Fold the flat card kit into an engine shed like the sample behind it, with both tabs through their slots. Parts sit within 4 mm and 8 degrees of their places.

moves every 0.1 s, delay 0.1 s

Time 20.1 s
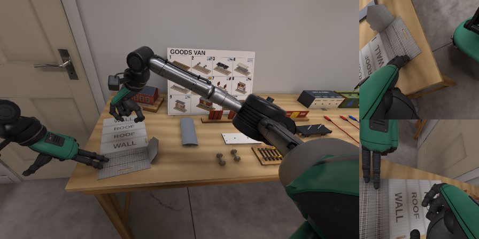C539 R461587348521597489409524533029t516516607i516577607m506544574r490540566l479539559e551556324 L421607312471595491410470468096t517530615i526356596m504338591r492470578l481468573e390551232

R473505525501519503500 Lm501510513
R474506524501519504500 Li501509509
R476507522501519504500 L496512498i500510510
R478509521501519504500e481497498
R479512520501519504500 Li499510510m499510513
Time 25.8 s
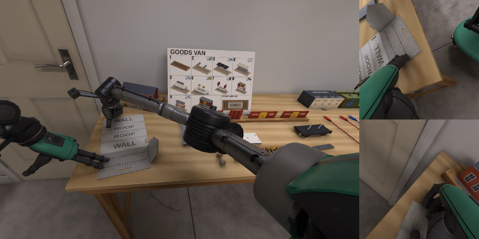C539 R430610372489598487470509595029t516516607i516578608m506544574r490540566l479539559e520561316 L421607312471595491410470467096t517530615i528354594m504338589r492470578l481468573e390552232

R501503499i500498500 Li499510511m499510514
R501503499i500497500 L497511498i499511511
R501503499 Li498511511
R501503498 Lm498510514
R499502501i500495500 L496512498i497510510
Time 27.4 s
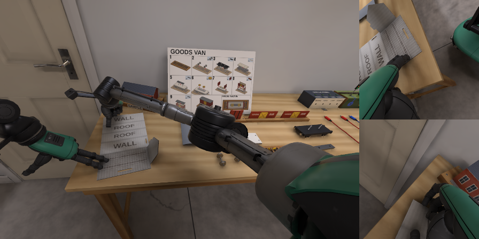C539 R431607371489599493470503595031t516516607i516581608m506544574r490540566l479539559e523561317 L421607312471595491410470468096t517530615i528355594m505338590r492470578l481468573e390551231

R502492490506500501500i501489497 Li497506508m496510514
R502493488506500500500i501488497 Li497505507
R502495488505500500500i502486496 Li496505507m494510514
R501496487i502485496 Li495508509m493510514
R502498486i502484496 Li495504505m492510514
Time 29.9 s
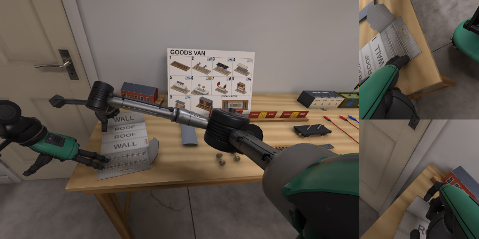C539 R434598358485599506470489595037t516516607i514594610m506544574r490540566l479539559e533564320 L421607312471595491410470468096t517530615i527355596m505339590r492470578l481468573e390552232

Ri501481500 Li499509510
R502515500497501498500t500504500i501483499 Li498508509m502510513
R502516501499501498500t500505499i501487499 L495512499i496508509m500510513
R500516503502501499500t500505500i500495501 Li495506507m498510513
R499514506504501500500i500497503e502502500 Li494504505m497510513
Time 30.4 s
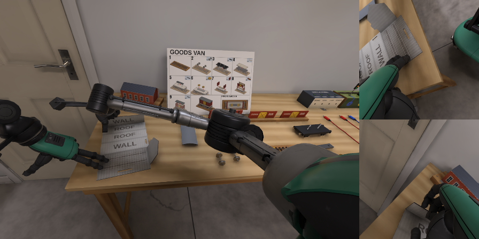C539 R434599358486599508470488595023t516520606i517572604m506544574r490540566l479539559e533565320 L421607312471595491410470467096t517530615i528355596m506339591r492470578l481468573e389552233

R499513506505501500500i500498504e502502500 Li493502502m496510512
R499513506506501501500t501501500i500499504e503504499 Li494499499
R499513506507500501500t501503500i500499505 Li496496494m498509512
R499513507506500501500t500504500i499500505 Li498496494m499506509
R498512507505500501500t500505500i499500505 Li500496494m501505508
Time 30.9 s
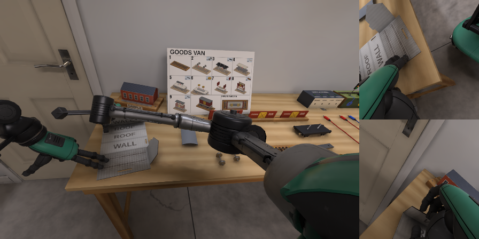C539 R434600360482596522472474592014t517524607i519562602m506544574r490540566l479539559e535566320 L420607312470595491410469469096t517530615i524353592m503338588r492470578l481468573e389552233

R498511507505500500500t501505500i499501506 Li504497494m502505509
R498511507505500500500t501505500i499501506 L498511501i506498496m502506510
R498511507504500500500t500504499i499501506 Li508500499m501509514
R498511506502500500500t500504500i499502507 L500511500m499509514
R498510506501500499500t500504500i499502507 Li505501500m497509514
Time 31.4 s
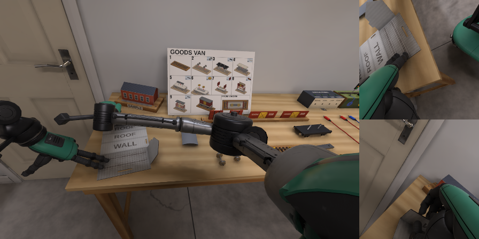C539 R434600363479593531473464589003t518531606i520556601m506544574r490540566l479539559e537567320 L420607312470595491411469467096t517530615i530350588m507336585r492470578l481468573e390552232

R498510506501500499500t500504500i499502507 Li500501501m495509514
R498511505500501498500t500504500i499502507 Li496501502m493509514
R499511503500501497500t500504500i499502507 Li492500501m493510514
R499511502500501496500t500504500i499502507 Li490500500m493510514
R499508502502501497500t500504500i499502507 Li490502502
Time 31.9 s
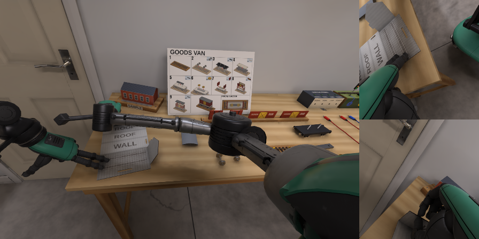C539 R434599364480592533474462589000t518537607i520552601m506544574r490540566l479539559e536567320 L420607312470595491410469468096t517530615i526351589m503336586r492470578l481468573e389552232

R499500500505500499500t500499499i499502506 Li495504506m496510514
R500490497508500501500i499501506 Li502508510m498510514
R502479494511500502500i499499503e506495503 Li508510512m499510514
R503470490513500503500t500506498i500498499m500500499r500500499e507493504 Li510510512m499510514
R504469486513500504500t501512495i501494495m500500497r500500497l500500498e506494503 Li509511512m498509513
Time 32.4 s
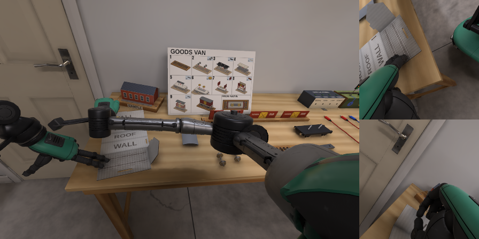C539 R435592361479586546475450583000t518537606i519552608m506544574r490540566l479539559e537566320 L421607312471595492410470468096t517530615i525353592m505337588r492470578l481468573e390552231

R505473482512500504500t502516492i502490492m500500497l501500497e506497502 L497512498i509511512m496508512
R505475480511500503500i502490493m500500497r500500497e504497502 Li509511511m494508511
R506477478510500502500m500500497r500500497l501501497e503498501 Li507511511m491508511
R506479477509500502500t502513492m500500497r500500497e502498501 Li506511511m488509512
R507482475508500502500t501509495i501493496m500500497r500500497l500500498e500498500 Li504511511
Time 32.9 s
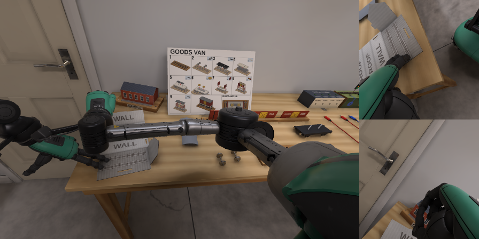C539 R438577350474574562479433571000t518542605i520552606m506544569r490540562l479540555e540564321 L421607312472595491410470467096t517530615i529355595m507338590r492470578l481468573e390552232

R507485474506500502500t500504497i500497498m500500497r500500497l500500498e499499500 L496512497i502511511
R506488475505500501500t500499500i499501501m500500497l500500498e498499500 Li500511511m488509512
R505491477505500501500m500500497r500501498l500501498 Li499511511m489510512
R505493479505500501500i500501500m500501499r499502500l500501500 Li499511511m490511513
R505497480504500501500m500500501 Lm492511513
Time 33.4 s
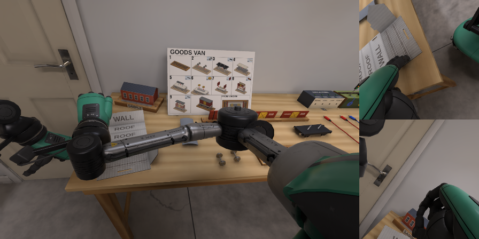C539 R442569337471565570481424562000t517541606i519553608m506544565r491540558l479540552e540564321 L421607312472595491410470468096t517530615i526356596m503339591r492470578l481468573e390552232

R504499484503500501500t501505497i501496497m500500503r500501502l500500502 L495512499i501510510m493511513
R501500492t501510494i501491495m500500502r500501501l500500501 Li503510510m495510513
Rt502511493i502490494m500501499r500501498l500500499 Li504510510m497510512
Rt501506496i501495497m500500497l500501498 Li505509510m499509512
Rt501501499i501500500m500500497r500501497l500501498 Li505509509m499509512
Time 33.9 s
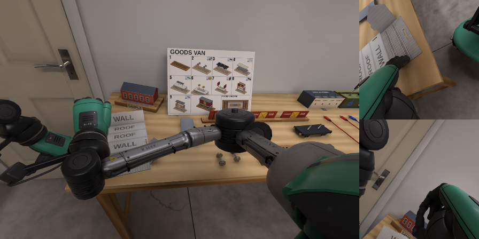C539 R444568331470562573482422559000t517542605i519552606m506545566r490542558l478541553e539565321 L421607312471595491410470468096t517530615i527356596m504339591r492470578l481468573e390552232

R499501502t500499500i500501501m500501498l500501498 Li504510510m499509512
Ri500501501m500500501r500500501l501499500 Li502507507
R499501502m500500503r500499502l501499502 Li501507507m496509512
R499501502t501504498i501497498m500499504r500499503l501499503 Li499507507m494510512
Rt502510495i502492495m500500502 Li497508508m493510513
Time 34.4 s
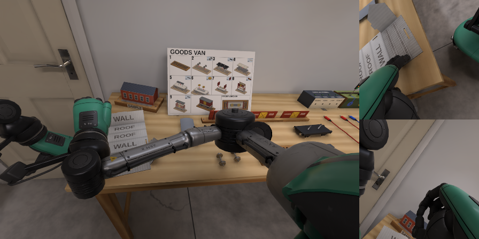C539 R444568331470562573482422560000t517540605i520554607m506544566r490542558l479541553e539565321 L421607312471595491410470468096t517530615i528356596m506339591r492470578l481468573e390552232

Rt502511493i502490493m500500498r499501499l500500499 Li497509509m492510512
Rt501505497i499495497r500501497 L495511498i497509510m493509512
Rt500501499i498499500r500500498 Li498508509m494509511
R498505505495500498500t501496501i500504501m500500501r500499500 Li500508508m495508510
R496509510488500496500t499485503i498514502m500499505r500499505l500500502e500499501 Li501509510m497507510
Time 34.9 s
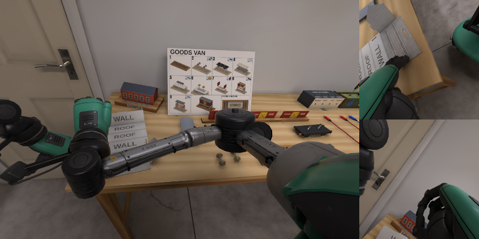C539 R444568331470562572482422560000t517542604i521553607m507544565r490542557l478541552e539565321 L421607312471595491410470469096t517530615i525355595m503339590r492470578l481468573e390552232

R494512514484500496500t497477503i497523501m500500506r500499504l501498506e500499501 Li502510511m498506509
R494513516484500496500t498480501i497521500m500500506r500499507l500499504e501500500 Li503510511m500505508
R494514519484500496500t499487500i497512499m500500505 Li504509509m500506509
R493514521483500496500t501494499r500499503l500500502 Li503507507m500507511
R493515522483500496500r500500501 Li502506506m498509512
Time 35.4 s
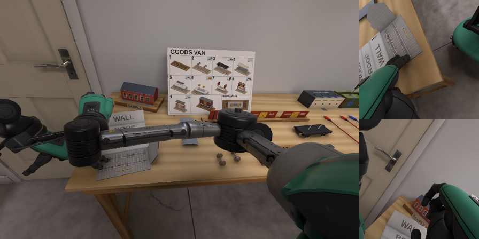C539 R441575338476582552477443579029t515517607i516578608m507544573r490540565l478540557e539565321 L421607312471595491410469468096t517530615i528355595m506338589r492470578l481468573e390551232

R492515523484500496500 Li500508508m496510514
R491516528484500496500t500500499l500500501 Li499510510m495510514
R490517533484499496500i500499500e493495501 Li497510510m494510513
R489518538483499497500t500501500e490493501 Li497508509m493510513
R488519541483500497500 Li497506507m493510513
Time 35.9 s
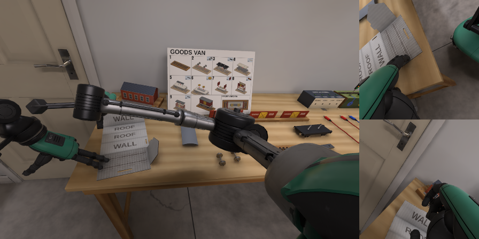C539 R437584352483595525472471592029t516516607i516578607m507544574r490540566l478539559e537564321 L421606312471595491410470468096t517530615i527356596m504338591r492470578l481468573e390551232

R488520538485500497500 Li498505506m494510513
R490520533487500497500 Li499505507m495510513
R493519526489500497500 Li500506507m496510513
R495518520491500498500 Li501508508m498510513
R496518514493500498500 Li502507507m499510513
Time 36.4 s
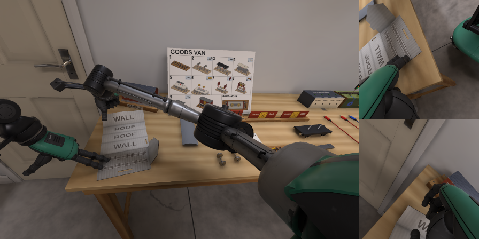C539 R432594367489599500471497596029t516517607i516578607m506544574r490540566l478539559e527561319 L421607312471595491410470469096t517530615i526355595m503338590r492470578l481468573e390552232

R497518510495500498500 Li503507508m499510513
R498517504 Li502509509m499510513
R500515498 Li502510510m499510513
R502512492501500500500 Li501508508m498510513
R504507488503500501500 Li499509509m497510513
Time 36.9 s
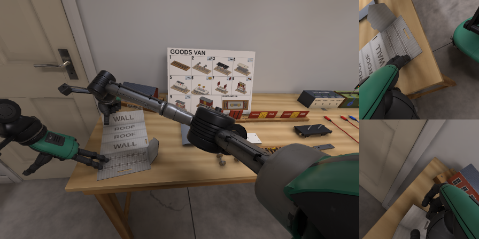C539 R432602369491599494471503596029t516517607i516578607m506544574r490540566l478539559e523562317 L421606312471595491410470468096t517530615i528356596m505339591r492470578l481468573e390551232

R503503487504500501500 Li498509509m496510513
R503499489504501501500e513503503 Li497510510m495510513
R503500488504500501500 Li497509509m495510513
R503500488504500501500i500498500 Lm495510513
R503502487m499500500 Li498508509
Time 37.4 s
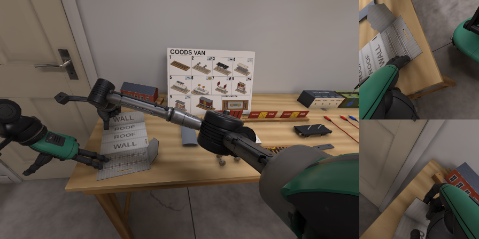C539 R434601362488599502471494596029t516517607i516579608m507544574r490540566l478539559e529565318 L421606312471595491410470468096t517530615i526356596m504339591r492470578l481468573e390552232

R503502487i500497500 Li499507508
R502503491 Li500508508m497510513
Rm500500501 Li501508508m498510513
Li502507507m499510513
Ri501497499 Li502508508m500510513
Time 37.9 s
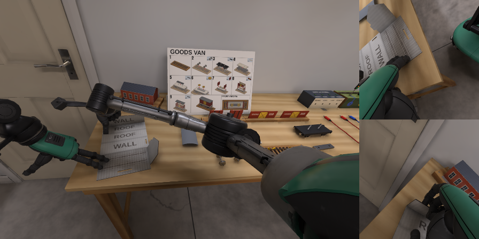C539 R435601358488599504472493596029t516517607i516578608m506543574r490540566l478539559e532567318 L421606312471595491410470468096t517530615i527356596m504339591r492470578l481468573e390552232

Rt500502500i500498500 Li502509509
R499503502502500500500t501506500i500499500 Li501509509
R498504503505499501500i499500500 Li500509510
R498504504506499502500i500500499 Li499509510m497510513
R498505504506500502500i500500499 Li498510510m496510513
R499505505507500502500i500499500 Li498507507m496510513
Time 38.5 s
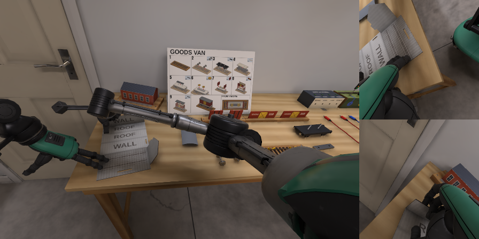C539 R435601359486598511471486595023t517523607i516578607m506543574r490540566l478539559e533568318 L421606312471595491410470468096t517530615i527356597m505339591r492470578l481468573e390552232

R499506505508500502500t499497499 Li498505505m495510513
R499506505508500502500t499500499i500495500m500500499r500500499l501500499
R499505505507500502500t500507498i501490498m501500497r500500497l501500497 Li498506506
R498505506507500502500t501513496i502486495 Li499507507m497510513
R498504506506500502500t501510497i502489496m500500497r500500497l501500497 Li500508508m498510513
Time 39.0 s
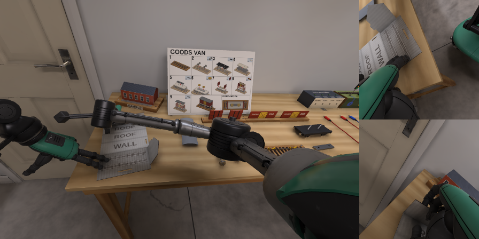C539 R434602361482595525472471592017t517526605i517572607m506543572r490540564l479539557e536570318 L421607312471595491410470468096t517530615i526356595m503338590r492470578l481468573e390552232

R498503506505500501500t501509497i502489496m500500497r500500497 Li501509509m499510513
R498503505503500501500t501506499m500500497r500500497l500500498 Li502507508m500510513
R499502505502500501500t501506499i501492498m500500497r500500497l500500498 Li502506507m500510513
R499501504502500501500t501505499i501493498m500500497r500500497l500500498 Li501505506
R499501503t501506499i501492499m500501498r500501497l500501498 Li500506507m498510513
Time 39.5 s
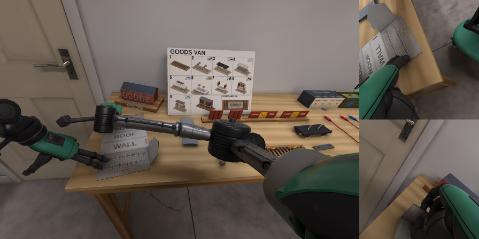C539 R434602363480593531473464589000t518540602i519560604m506543566r490540559l479539554e536571317 L421606312471595491410470468096t517530615i528356596m505339591r492470578l481468573e390551232

Rt501506499i501493499m500501498 Li499507508m497510513
Rt500506498i501493498l500501499 Li498508508m496510513
Rt500507497i501492497m500501499r499501499l500501499 Li497509509m495510513
R499501502t501508496i502490496 Lm495510513
R499493500504501500500r500501499l500501499 Li498509509
R500482496509501500500t501509495i502489495r500502499e502494503 Li498510510
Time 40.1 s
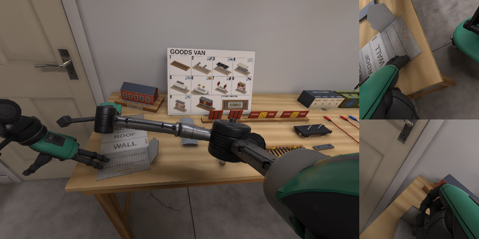C539 R434602364479592532473463589000t518542603i519557605m506545563r490541557l478541551e536571318 L421606312471595491410470468096t517530615i526356596m504339591r492470578l481468573e390552232

R501474492512501501500t500510495 Li499510510m497510513
R502472490512501501500i501489494 Li500509509m498510513
R503473487512500502500t501511494
R503473485512500503500 Li501508509m499510513
R505474482511500503500t502512493i503488493 Li501508509m500510513
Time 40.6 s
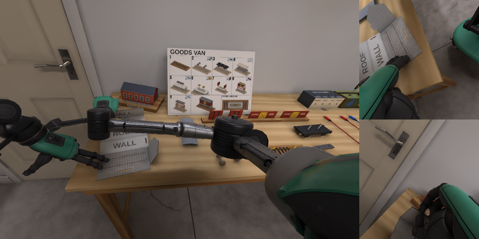C539 R435589359478584550476446580000t518542605i519556607m506545563r490543556l478542551e538569319 L421607312471595491410470468096t517530615i526356596m504339591r492470578l481468573e390552232

R505475479511500503500e504496503 Li501508509
R506478477510500502500e503495503 Li501508508
R506480475508500502500 Li500505505m498510513
R506482474507500502500 Li499503504m497510513
R507486474506500501500 Li498504504m496510513
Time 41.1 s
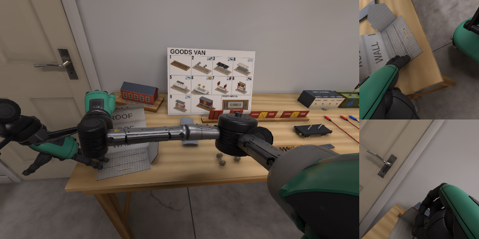C539 R439575348473571565479430569000t518542605i519555607m506545563r490543556l478542551e541567320 L421606312471595491410470468096t517530615i528356596m505339591r492470578l481468573e390551232

R506489475506500501500 Li498504504m495510513
R505492477505500501500e497499500 Li498501501
R505495479504500501500 Li498504504
R504496481504500501500 Li498506506
R502499487 Li499507508m497510513
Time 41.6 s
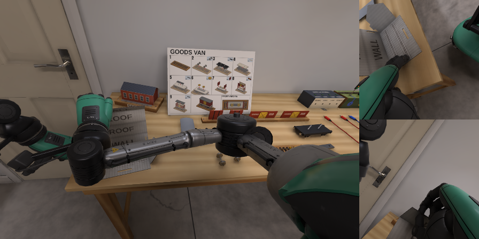C539 R443569335471564572482423561000t518542605i519555607m506545563r490543556l478542551e540568320 L421607312471595491410469468096t517530615i526355594m504338590r492470578l481468573e390552232

R499501495501500500500 Li500508509m498510513
R498501501 Li501507508m499510513
Li501507508
Rt501511493i502490493 Li501507508m500510513
R498501500t501505497i501496497
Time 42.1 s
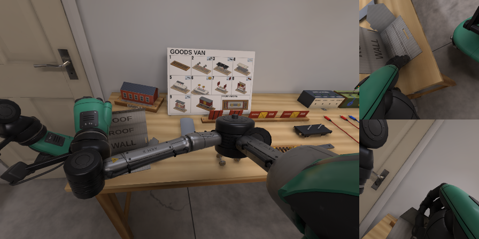C539 R444568331470561573483421559000t518542605i519555607m506545563r490543556l478542551e540569319 L421606312471595491410470468096t517530615i527356596m504339590r492470578l481468573e390551232

R499500499t500499500i499500500 Li500508509m499510513
R501498500498499499500i498501500 Li499509509m498510513
R504496503496498499500t500497500i499502500 Li499508508m497510513
R508495505493495499500t500497500i499503500 Li498506506
R512495507490493499500t500495500i499505500m500500501 Li498507507m496509512
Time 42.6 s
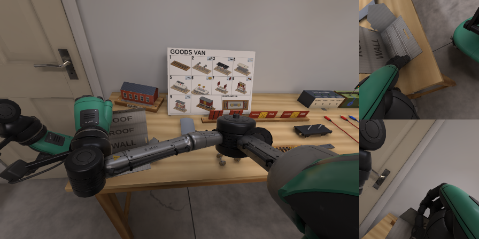C539 R445567331470563571481423561000t518540605i519557607m506545563r490543556l478542551e541568319 L421606312471595491410470468096t517530615i527356596m505339591r492470578l481468573e390551232

R515495509489492499500t499489501i498510500m500499505r500499502l500499501e531491504 Li498508508
R517496511489492499500t498484501i498514500m500498507r500498506l501498505e535490503 Li498509509
R522497513489491500500t498482501i498516500m500499507r500499504l500498504e544490500
R528500514489491501500t497484506i498516509m500500506r500497504l500500504e553489496 Li499508508m498509512
R537503517489490501500t498485513i499516517r500498504l500499504e565484489 Li500507508m499510513
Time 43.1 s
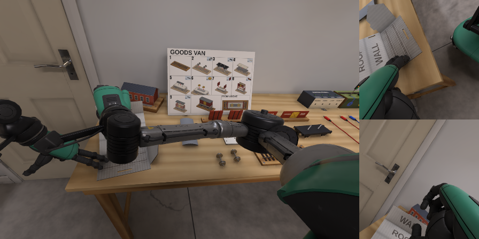C539 R453565335462576553470435570020t517523607i517573607m506543570r490541560l478540555e558564321 L421607312471595491410470468096t517530615i526356596m504339590r492470578l481468573e390552232

R544505520489489501500t499488514i499510513l501499504e574476480 Li501506507
R547507522488489502500m500500501e576469471 Li501505506m500510513
R546508522488489502500i500500501r500501501 Li501506507
R540510520488489502500r500501501 Li500507508m499510513
R531511519488489503500t500499501r500501501 Li500508509m498510513
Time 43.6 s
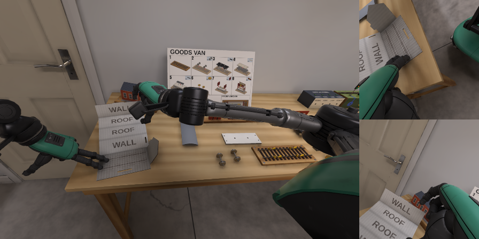C539 R475568343452583529457449575045t515506622i515589624m506543574r490539565l479539559e594551309 L421607312471595491410470468096t517530615i527355596m505339590r492470578l481468573e390552232

R521512518488489503500 Li499508508
R513514517488490503500r500500501 Li499506507m497510513
R507516518488490504500t500499500 Li499505505
R505519520488490504500 Li498504505m497510513
R504521521488490504500 Li499502502
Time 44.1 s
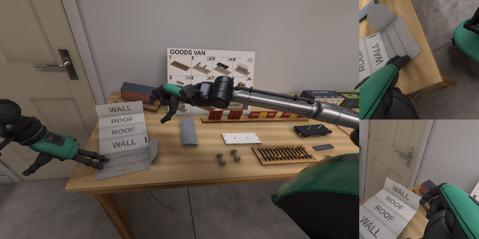C539 R486575351445584501445463574046t515505623i515589624m506543574r490540566l479539559e605543301 L421607312471595491410470468096t517530615i527356596m504339591r492470578l481468573e390552232

R503522520488490504500 Lm497510513
R501524518488490503500 Li500501500
R499524516488490504500 Li500502502m498510513
R497524514487490504500 Li500505505
R496525511487490504500 Li500507508m498510513
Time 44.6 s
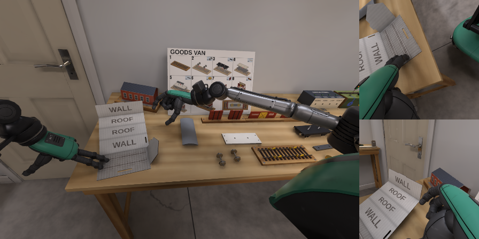C539 R487587360442577473433475570047t515504623i515589624m506543574r490540566l479539559e599550306 L421607312471595491410469468096t517530615i527354594m504338589r492470578l481468573e390552232

R494527509486490504500e474521514
R492528508486491503500 Li500505506m499509513
R492518505490494502500 Li501504505m499508511
R496508502
Li500504505m498509512
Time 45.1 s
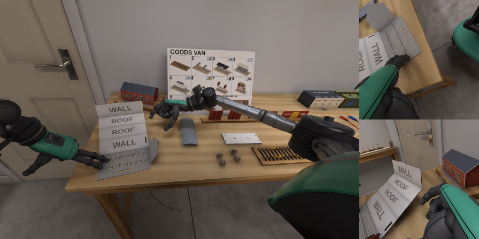C539 R485599363445564447424486563047t515504623i515589624m506543574r490540566l479539559e586561312 L421607312471595491410469468096t517530615i527355594m505338589r492470578l481468573e390552232

R500501501 Li499504506m497508512
Li498504506m497508511
R491505507499500499500 Li498507508m497508511
R482509514 Li498506507m497509513
R476508509498501498500 Li499504504m497509512
